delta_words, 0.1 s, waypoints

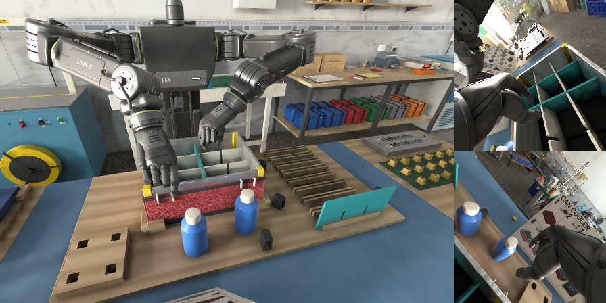R -115 295 352, -1 100 1, 48 1 -88, 31, tips 13 9 105, 13 69 105, 5 36 62, -8 34 56, -18 33 50. L -40 303 527, -7 100 -2, 87 7 49, 12, tips 13 -22 105, 13 -57 105, 6 -37 62, -8 -35 54, -18 -32 49. Base. Camera 482, 1 52 85, 100 -1 0

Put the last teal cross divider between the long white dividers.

R right 34 down 5 near 15 cw 2 close 1t500500500i500500500m500500500l500500500 L right 36 near 11 ccw 8 close 1t500500500i500500500m500500500r500500501l500500499 B501500499
